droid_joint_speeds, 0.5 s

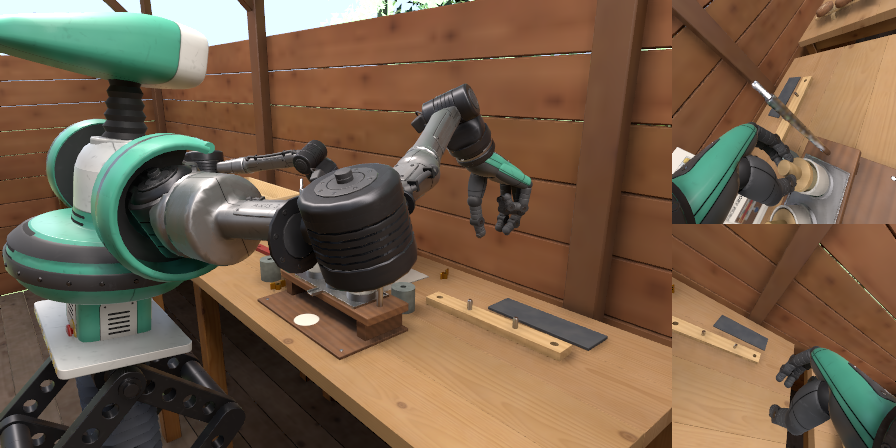R joints 124 81 -99 111 -105 77 -136, 509 -371 311, 0 0 -100, 98 -22 0, 31, tips 15 23 124, 24 70 126, 6 70 125, -10 40 66, -22 39 60. L joints 85 30 -77 106 58 -71 40, 501 -35 197, 0 0 -100, -81 59 1, 14, tips 15 -32 124, 24 -61 125, 6 -60 125, -10 -43 56, -22 -42 51. Torso joints 236. Base. Camera -154 -842 553, 57 77 -28, 80 -60 -3

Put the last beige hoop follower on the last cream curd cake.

[0.00, 0.00, 0.00, 0.00, 0.00, 0.00, 0.00, 0.67, 0.000, 0.000, 0.000, 0.000, 0.000, 0.000, 0.000, 0.000, 0.000, 0.000, 0.000, 0.000, 0.000, 0.000, 0.000, -0.09, 0.04, -0.02, 0.03, -0.08, 0.11, 0.02, 1.00, 0.000, 0.000, 0.000, 0.000, 0.000, 0.000, 0.000, 0.000, 0.000, 0.000, 0.000, 0.000, 0.000, 0.000, 0.000, 0.000, 0.000, 0.000, 0.000]
